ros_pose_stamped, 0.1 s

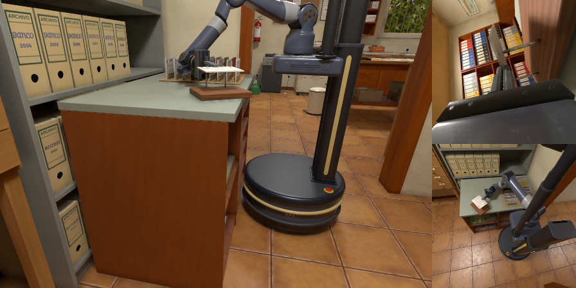R 366 452 881, -76 65 -5, 3 -4 -100, 3. Base. Camera 74 1410 968, 26 -89 -38, -96 -29 1
pose: {position: {x: 0.3656, y: 0.4519, z: 0.8808}, orientation: {x: -0.659, y: -0.301, z: 0.291, w: 0.625}}
gripper: {position: 0.0030}
base: {forward: 0.0000, left: 0.0000, turn_left: 0.000}

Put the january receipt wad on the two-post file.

pose: {position: {x: 0.3660, y: 0.4532, z: 0.8760}, orientation: {x: -0.658, y: -0.303, z: 0.294, w: 0.624}}
gripper: {position: 0.0003}
base: {forward: 0.0000, left: 0.0001, turn_left: 0.000}
